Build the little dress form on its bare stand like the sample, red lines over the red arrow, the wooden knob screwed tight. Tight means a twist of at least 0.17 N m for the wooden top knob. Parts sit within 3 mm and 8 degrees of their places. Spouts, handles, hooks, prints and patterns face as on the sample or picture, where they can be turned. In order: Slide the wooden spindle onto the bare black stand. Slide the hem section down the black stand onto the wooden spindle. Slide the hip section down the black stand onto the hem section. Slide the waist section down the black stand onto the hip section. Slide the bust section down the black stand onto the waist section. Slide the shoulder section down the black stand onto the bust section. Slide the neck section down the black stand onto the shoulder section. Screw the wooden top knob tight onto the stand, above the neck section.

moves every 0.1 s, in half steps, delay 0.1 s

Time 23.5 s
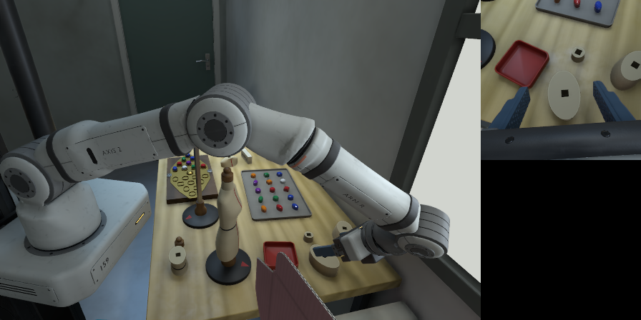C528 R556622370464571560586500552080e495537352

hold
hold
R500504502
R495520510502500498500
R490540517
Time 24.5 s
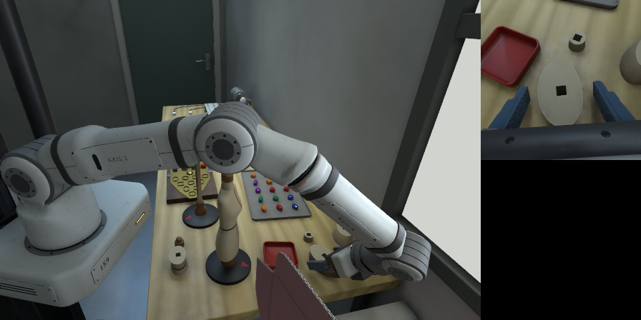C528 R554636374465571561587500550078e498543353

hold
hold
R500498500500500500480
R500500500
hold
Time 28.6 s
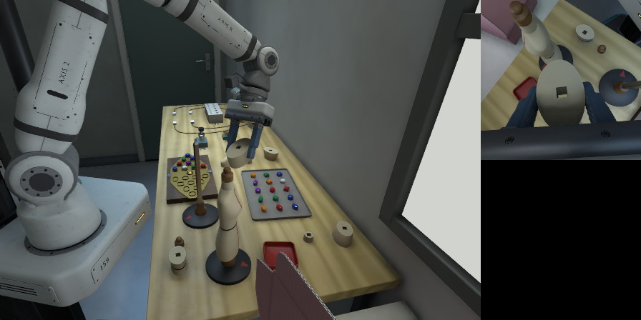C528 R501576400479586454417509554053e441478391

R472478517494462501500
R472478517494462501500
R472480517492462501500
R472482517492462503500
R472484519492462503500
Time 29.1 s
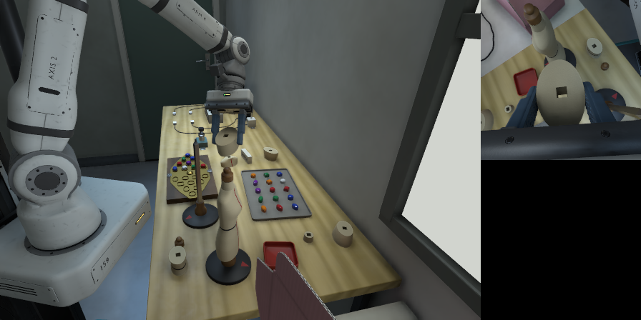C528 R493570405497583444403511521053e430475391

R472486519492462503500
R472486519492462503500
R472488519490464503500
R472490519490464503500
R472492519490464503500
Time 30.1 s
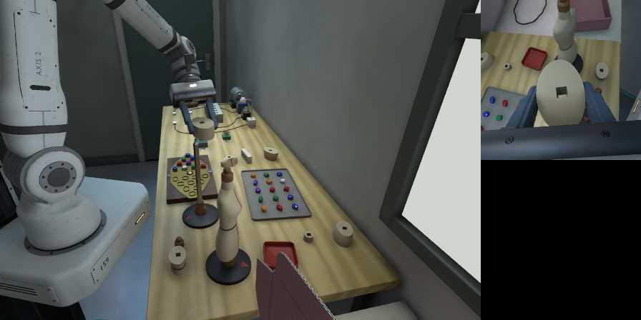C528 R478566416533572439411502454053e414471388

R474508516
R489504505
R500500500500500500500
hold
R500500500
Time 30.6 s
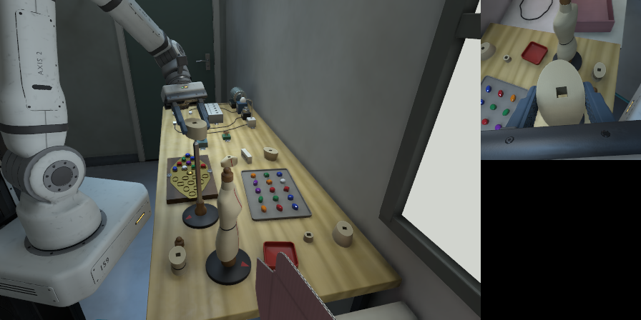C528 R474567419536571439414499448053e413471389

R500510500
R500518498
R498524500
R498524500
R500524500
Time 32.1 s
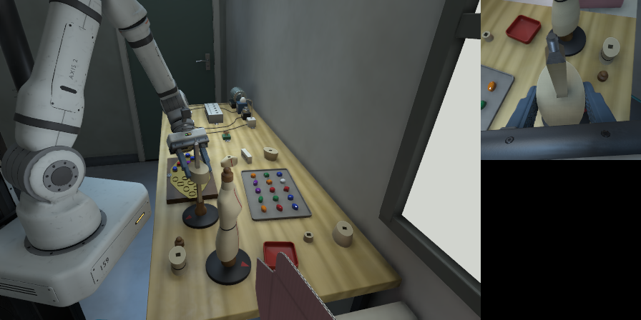C528 R473604418536570439414499449053e426480412

R500582502
R500562500
R500544500
R500526502
R500516500
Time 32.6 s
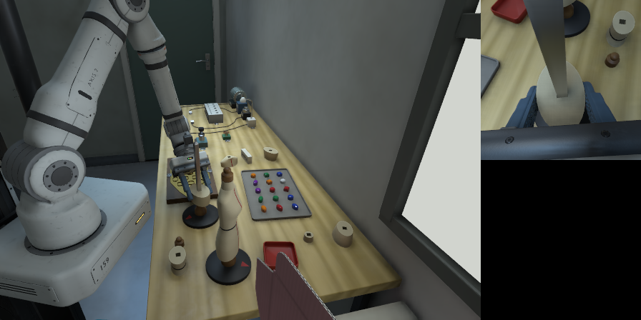C528 R473621418536571439414499449053e435491426

hold
hold
R500500500
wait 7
R500500500500500500517
hold
hold
hold
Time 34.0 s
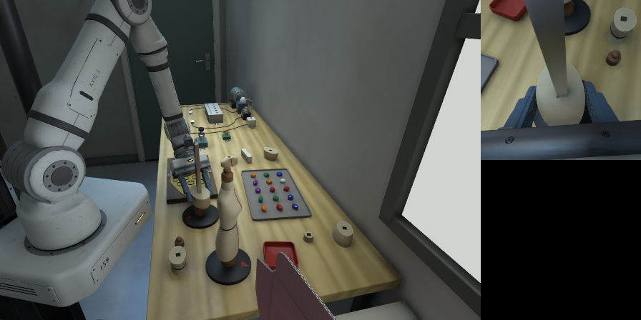C528 R473622418536571439414499448060e436492427

hold
hold
R500500500500500500510
R495486512
R485466533
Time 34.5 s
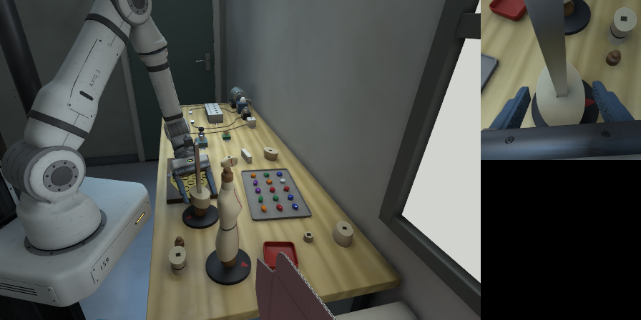C528 R473622418536571439414499449080e436492427

R481444554500496500500
R485430571500492500527
R513430572500488500500
R550440565500482500500
R586462542500478500500
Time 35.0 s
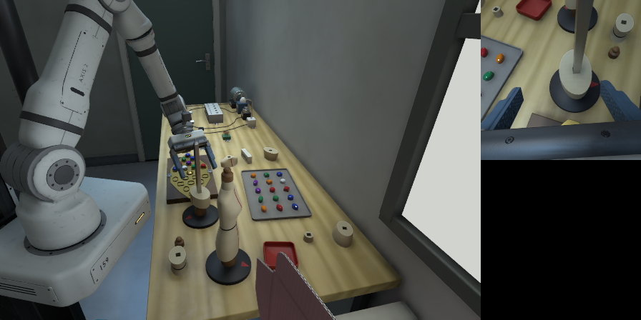C528 R472607434540571442418499443102e427486423

R607486516500476500500
R615502493500474498500
R617510477500474498500
R614514466500476498500
R610516458500476498500
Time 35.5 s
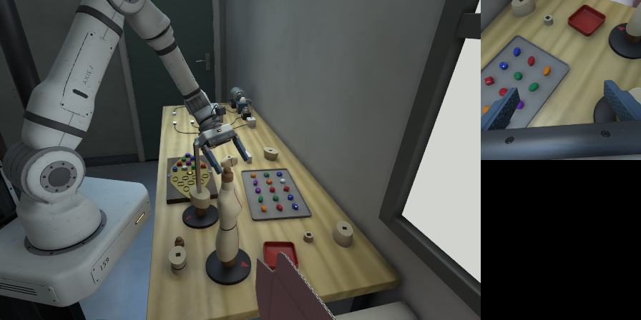C528 R501605435552571452433499426107e436487419

R609516454500474498500
R605516450498474498500
R603518447500476500500
R604520445500476500500
R602520443500474498500
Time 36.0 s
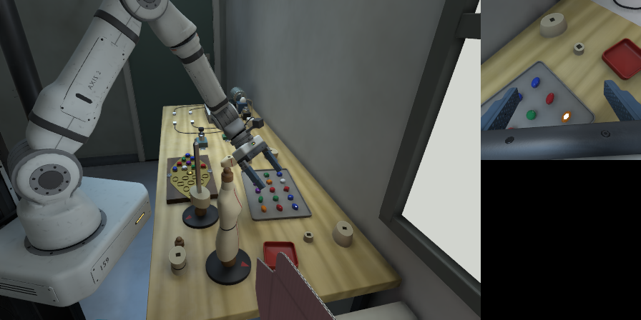C528 R529609423561571464450499413107e450490412

R598522443500474498500
R598524443500476500500
R598528443500476500500
R596534443500476498500
R592540444500476498500
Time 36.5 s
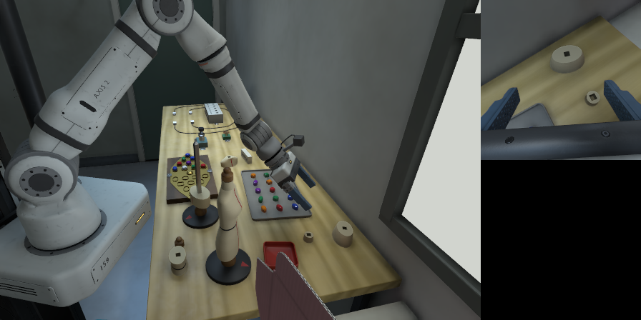C528 R555615408568570478470499404107e464496401

R581546451500480500500
R566550464500486500500
R540540480500492500500
R515522491
hold
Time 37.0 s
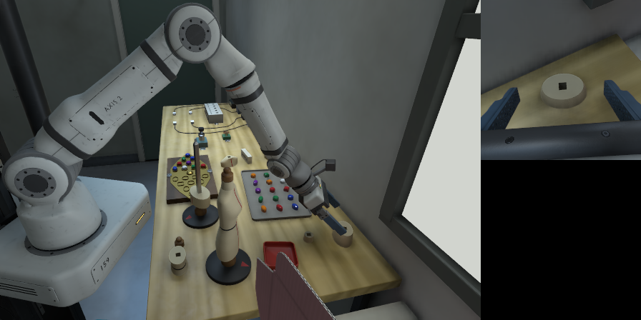C528 R572625399570570487483499401107e478507393

hold
R500500500
hold
R502504500
R510522497
R518540496502500500500
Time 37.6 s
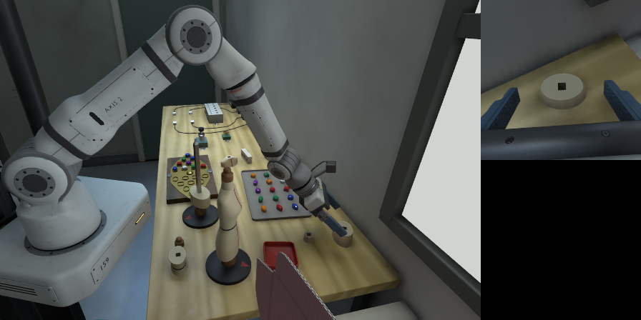C528 R572626399570570488483499401107e479508392

R522548496
R520544496500502500487
R514532497
R510522499500500500500
R504510498
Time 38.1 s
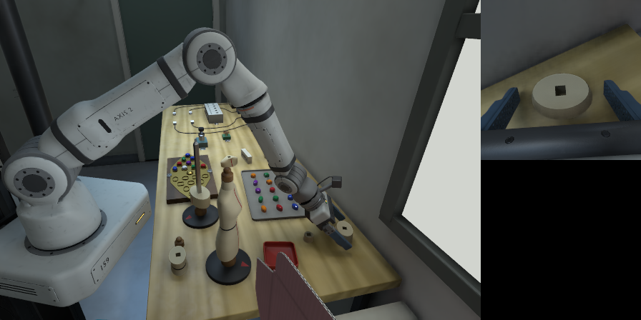C528 R577637398570570487482500402101e485517393

hold
hold
R500500500500500500480
R500500500
hold
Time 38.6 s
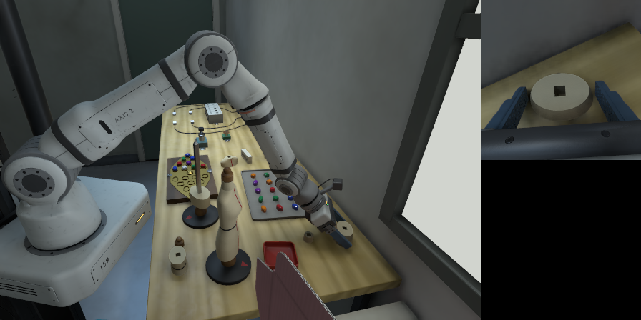C528 R577638398570570488483500402081e486518393

hold
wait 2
R492470503500500500490
R482442504500502500500
R467426505500512500500
R461432504500522500500
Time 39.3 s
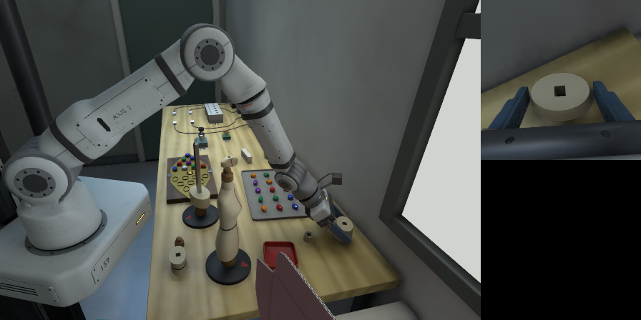C528 R576632398570570487482500402079e483513393

R461442504500530500500
R460450502500534500500
R458452502500538500500
R456452502500540502500
R455452504500540502500
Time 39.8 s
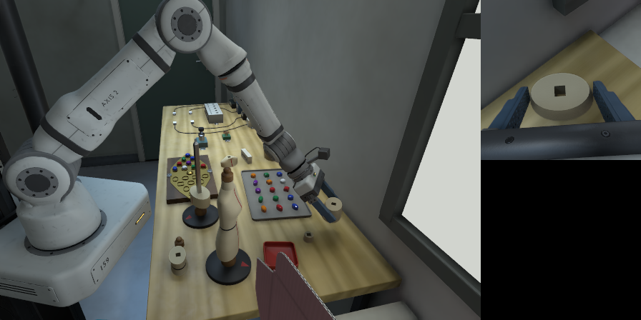C528 R566617399565570469457500410079e473502397

R453454504500538500500
R451454505500538500500
R451454505500540500500
R451454505500540500500
R449456505500538500500
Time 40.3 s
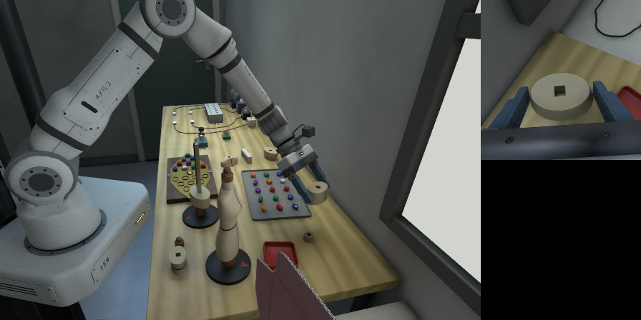C528 R553604400550570449428500430079e465496402

R449456505500538500500
R447458507500540500500
R447458507500540500500
R447458509500538500500
R445460509500538502500
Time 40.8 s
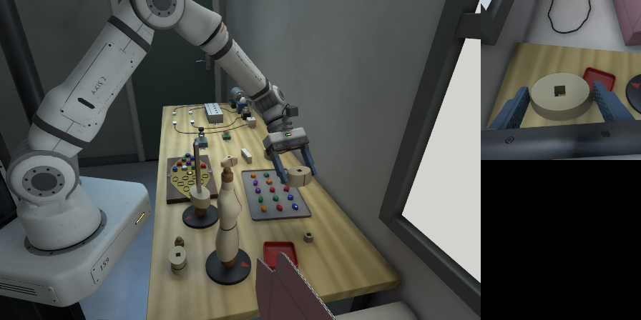C528 R540593402529570435409501460079e459493404

R445462509500538502500
R445462509500540500500
R443462511500540500500
R441462511500538500500
R441464513498538500500
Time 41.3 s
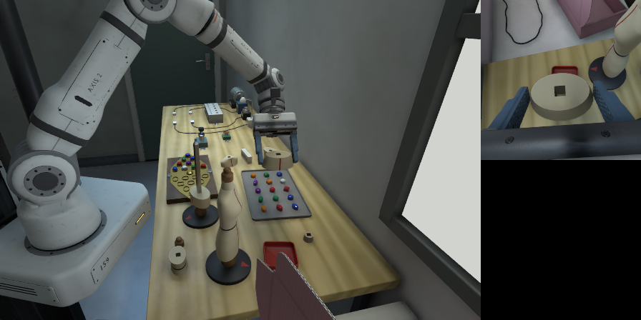C528 R525583405505570429400500494079e455490405

R441466513498540500500
R440468515500540502500
R439470512500538502500
R438472514500538500500
R436474516500538500500
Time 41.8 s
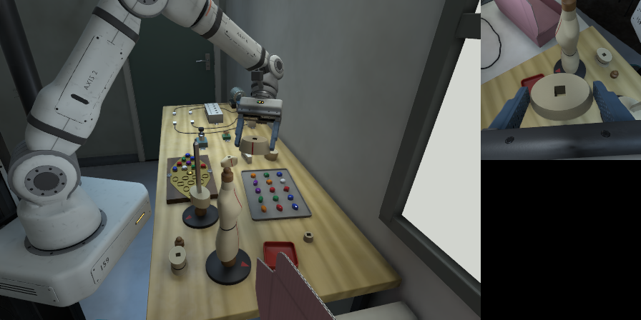C528 R509574408480570431404500528079e452488404

R436476516500538502500
R436478516500540502500
R436480516500540500500
R434484518500538500500
R434488518500538500500
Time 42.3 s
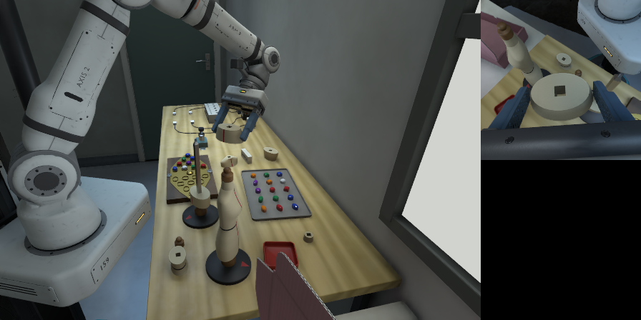C528 R492568413457570442420501560079e447484401

R432494520500538502500
R430500520500536502500
R434506518500526500500
R446510515500516500500
R469508509502508500500
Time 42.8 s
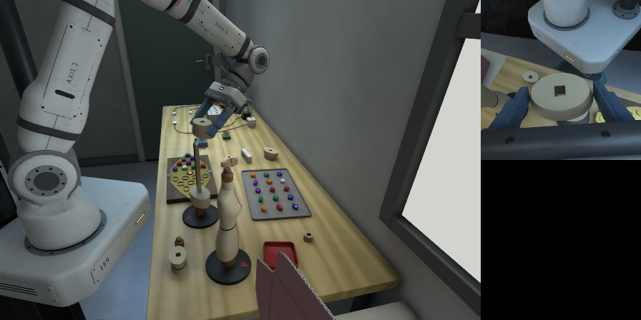C528 R474567417442569458442501581079e441480397

hold
R500500500
hold
R500502500
R500510500
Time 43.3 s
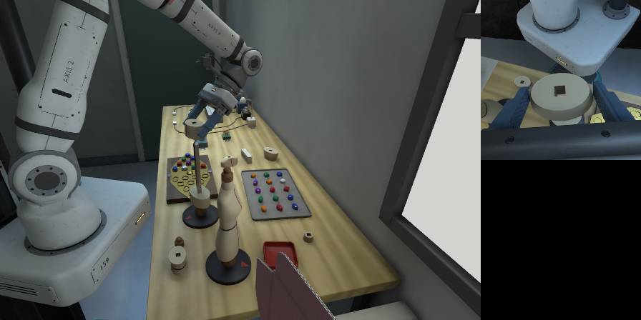C528 R470568419440570460445500584079e439479397

R500520500
R500524502
R500524500
R498524500
R498524500
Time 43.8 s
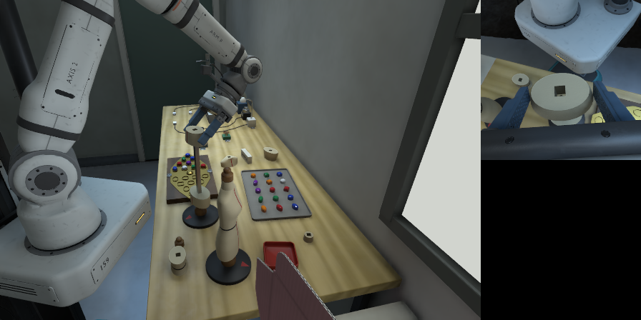C528 R470573419440570460445500583079e441480398

R500532500
R500540500
R500556500
R500572500
R500590500
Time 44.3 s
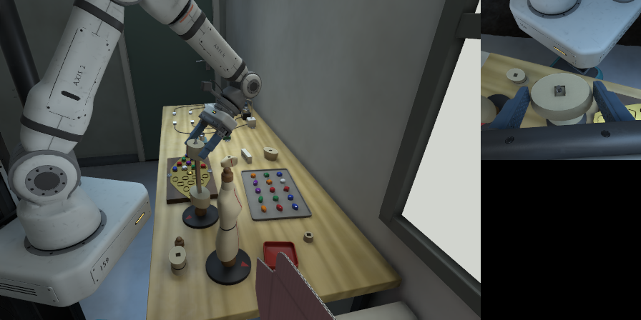C528 R470585419440569460445500583079e445483401

R500600500500500500500
R500598500
R502588500
R500568500
R500548500
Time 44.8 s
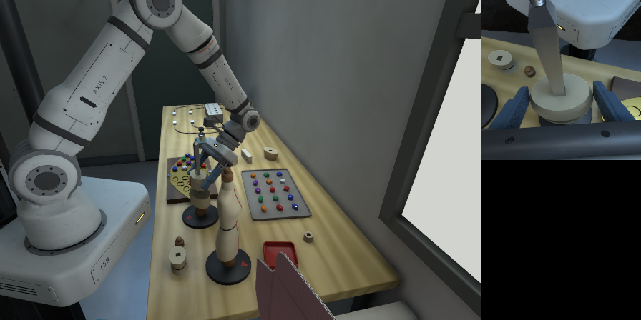C528 R470609419440569460445500583079e457493409

R500528500
R500516500
hold
hold
R500500500
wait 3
